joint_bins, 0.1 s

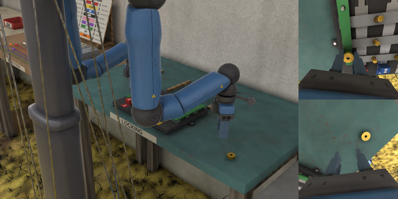R joints 15 -6 114 0 -108 -150, 382 -295 76, 0 1 -100, -70 -71 0, 44. L joints 1 -4 108 0 -104 162, 409 224 54, 1 0 -100, -28 -96 0, 27. Torso joints 787. Base. Camera -595 -938 769, 62 65 -44, 73 -69 0

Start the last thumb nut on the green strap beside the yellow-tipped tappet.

140 128 125 128 130 125 118 128 128 128 128 128 128 0 128 128 128 128
